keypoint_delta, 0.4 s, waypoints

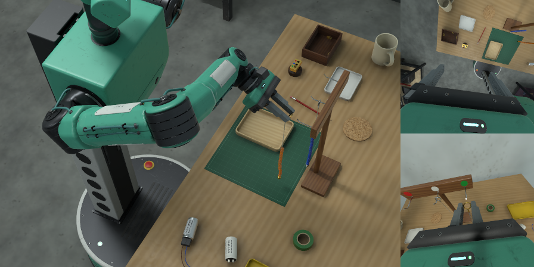R 167 1330 952, 73 54 -42, -50 0 -86, 19. L 263 1162 1403, 0 100 0, -44 0 -90, 110. Base. Camera 1722, -4 83 56, 100 5 0

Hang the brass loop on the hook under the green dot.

R516498492495501494504501509 L500500500500500500500500500 B500500500
